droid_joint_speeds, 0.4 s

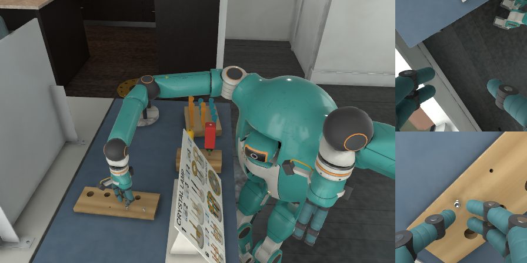R joints 93 55 -83 79 93 -77 130, 562 -220 65, 0 -1 -100, 7 -100 1, 12, tips 0 -15 145, 12 14 146, -12 14 147. L joints 127 92 -76 97 -63 115 -125, 399 356 413, 1 0 -100, -96 -29 -1, 60, tips 0 39 145, 12 -38 146, -12 -38 146. Torso joints 456. Base. Camera 829 515 933, -50 -62 -60, -79 62 2

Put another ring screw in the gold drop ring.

[0.00, 0.00, 0.00, 0.00, 0.00, 0.00, 0.00, 1.00, 0.000, 0.020, -0.002, 0.000, -0.015, 0.000, 0.000, -0.015, 0.000, 0.00, 0.00, 0.00, 0.00, 0.00, 0.00, 0.00, 0.52, 0.000, 0.000, 0.000, 0.000, 0.000, 0.000, 0.000, 0.000, 0.000, 0.000, 0.000, 0.000, 0.000]
